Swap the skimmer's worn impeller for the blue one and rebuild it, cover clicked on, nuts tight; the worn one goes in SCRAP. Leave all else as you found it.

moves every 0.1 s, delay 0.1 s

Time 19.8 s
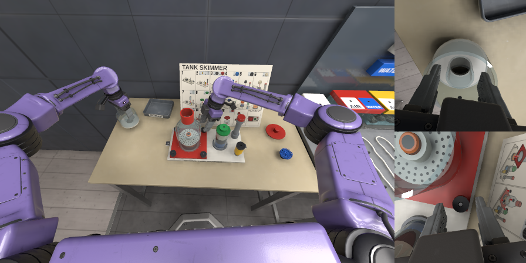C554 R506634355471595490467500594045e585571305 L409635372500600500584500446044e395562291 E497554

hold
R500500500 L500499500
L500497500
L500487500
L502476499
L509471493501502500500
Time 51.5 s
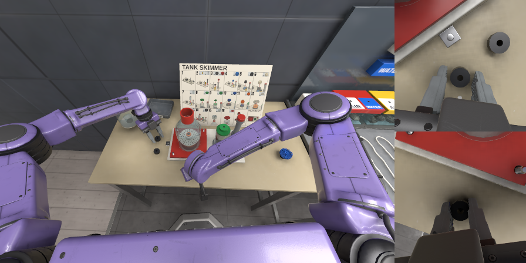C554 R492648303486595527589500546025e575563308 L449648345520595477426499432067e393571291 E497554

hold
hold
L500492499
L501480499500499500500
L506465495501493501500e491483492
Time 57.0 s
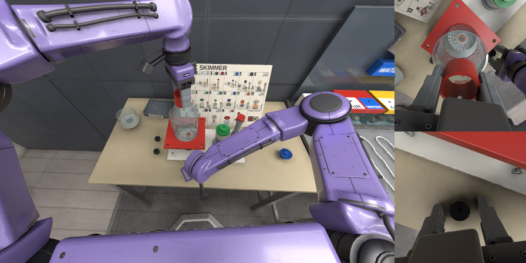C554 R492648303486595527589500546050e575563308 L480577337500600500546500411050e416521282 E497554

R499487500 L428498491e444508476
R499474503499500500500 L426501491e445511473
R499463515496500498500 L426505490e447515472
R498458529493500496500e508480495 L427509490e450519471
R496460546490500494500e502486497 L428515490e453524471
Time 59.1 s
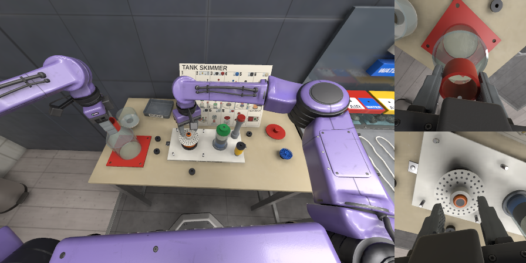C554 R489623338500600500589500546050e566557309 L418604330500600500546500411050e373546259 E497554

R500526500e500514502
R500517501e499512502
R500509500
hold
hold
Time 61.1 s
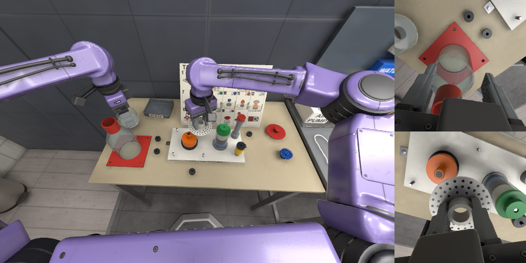C554 R510602332499600501589500546034e585546301 L442603340499600499562500421068e387536274 E497554

R573487487e562502466 L573529513501484500500e548496541
R575496490e559510463 L574530507501485499500e550498537
R575504494e556516461 L574530502501485499500e552499532
R575512498e550522460 L573529496501485499500e553500528
R574519502e544526460 L569527492501485499500e551502523
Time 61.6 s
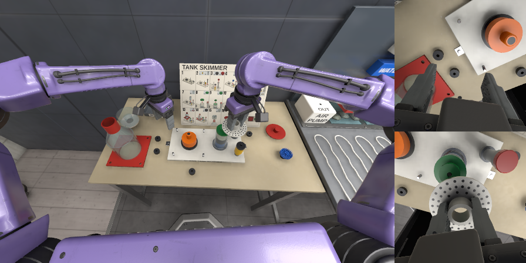C554 R539602329499600501589500546034e611550285 L471614342499600499577500436068e410535290 E497554

R570528505e537529462 L558523490500488499500e543503517
R566536507 L543517491500491499500e533503511
R559545509 L525511493e519503506
R552553510
R542561509
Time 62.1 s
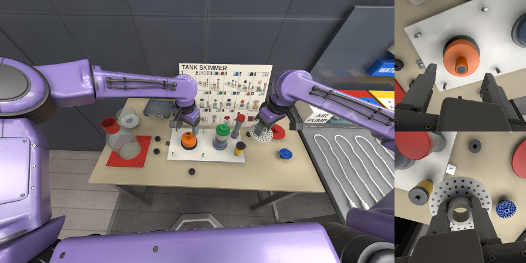C554 R567618332499600500589500546034e623563270 L489621338500600499584500446068e423536295 E497554

R532565508
R521562505
R512555503
R505542501
R502531501
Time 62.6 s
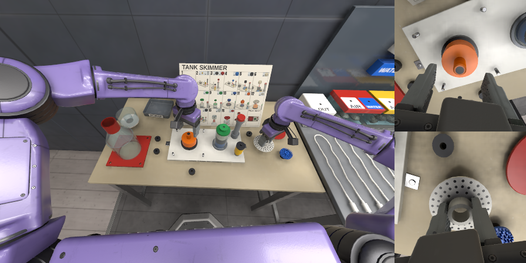C554 R576644334500600500589500546034e625569269 L489621338500600499584500446068e423536295 E497554

R500517500501500500500
hold
hold
hold
R500501500
L500502500500500500475
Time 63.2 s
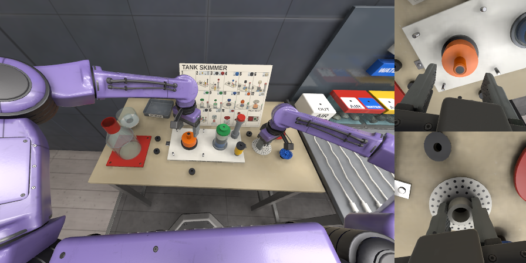C554 R576647334500600501589500546034e625570269 L489621338500600499584500446068e423536295 E497554

L500511500501499500500
L500523500
L500530500
L500530500
L500520501
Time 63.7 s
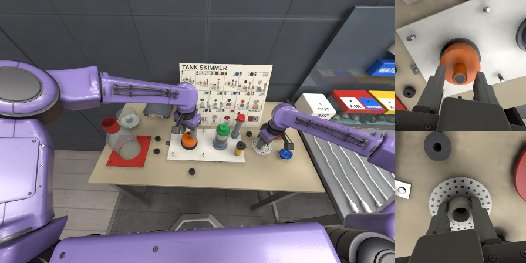C554 R576647334500600501589500546034e625570269 L489630338500600500585500447043e425539297 E497554

L500510500
hold
hold
hold
R500501500500500500537 L500500500500500501460
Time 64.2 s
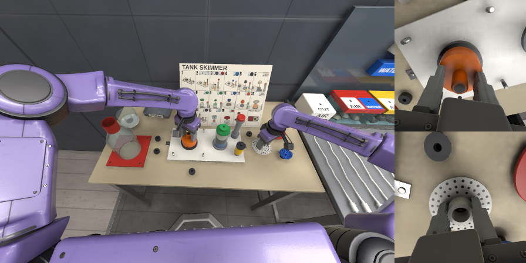C554 R576647335500600501589500546034e625570269 L489633338500600500585500447043e425540297 E497554

L500500500500500501460
L500500500500500500460
L500499500500500500479
R500498500 L500497500
R500489500 L500487500e496497498
R502479498 L500475500
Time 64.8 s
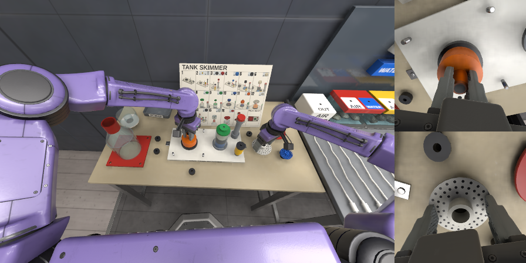C554 R576647334500600501589500546071e625569269 L489633338500600500585500447021e425540297 E497554

R512475492 L498468501
R524478485 L493472503
R540483477 L482480510
R549487472 L470487519
R548490472 L456494527e473508497
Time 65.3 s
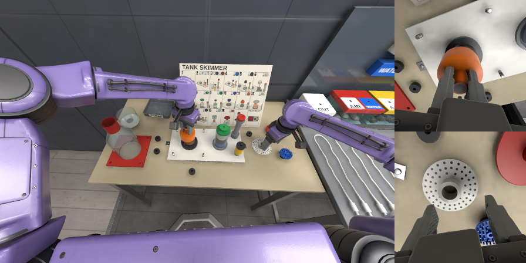C554 R586638329500600501589500546071e629570255 L485622340499600500585501447021e421536294 E497554

R538493478 L446499533
R523496487 L441506535
L441512535
R503500499 L446521533501500500500e480523502
L452529530
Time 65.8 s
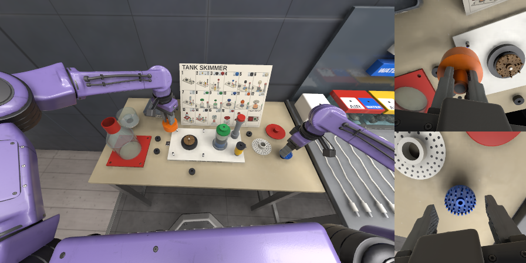C554 R598636322500600501589500546071e631572244 L462623355500600500585500447021e410543294 E497554

L464535522
L477536514
L490531506
L498524502
L500513500
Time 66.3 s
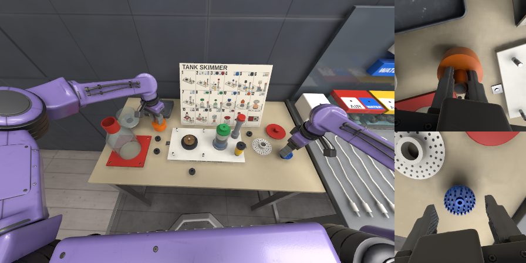C554 R598635322500600501589500546071e631572244 L450638362500600501584501446021e408551296 E497554

hold
L500501500
hold
hold
L500499500500500500540
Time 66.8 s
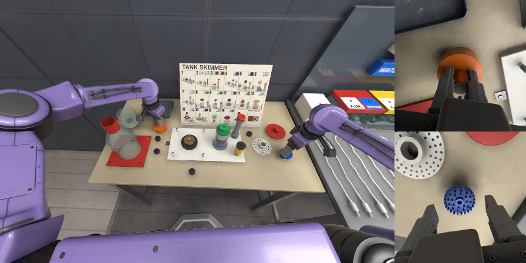C554 R598635322500600501589500546071e631572244 L450640362500600501585501447021e408552296 E497554

L500499500500500500540
L500499500500500500540
L500500500500500500514
hold
hold
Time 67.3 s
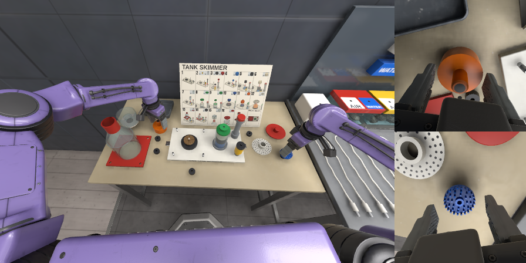C554 R598636322500600501589500546071e631572245 L450640362500600501585501447071e408552297 E497554

R500504499 L500493500
R499511499499500500500 L500481500e496493496
R499518499 L503473498
R499520500 L508475494501500499500
R499516499 L520482488504500497500
R499509500 L535489479507500495500
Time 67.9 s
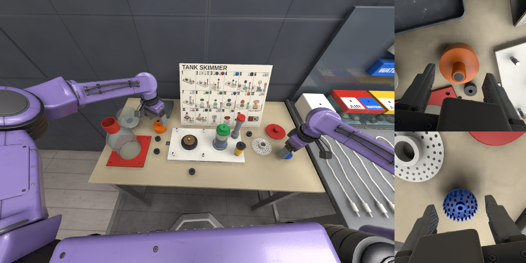C554 R598642321500600500589500546071e631572246 L451632361500600502585501447071e407547294 E497554

L549493471510500493500e496483491
L559496465512500492500e501482493
L563497464513500491500e507482495
L563499463513500491500e515480497
L555500467512501492500e519482499
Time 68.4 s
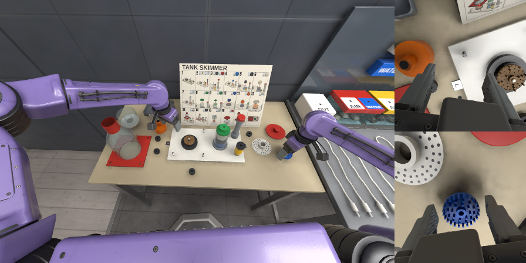C554 R598643322500600500589500546071e631572246 L477629347512597521585501447071e408539292 E497554

L545500473509501494500e519485500
L529500482506501496500e514491500
L515500491
R500500500 L505500497
hold
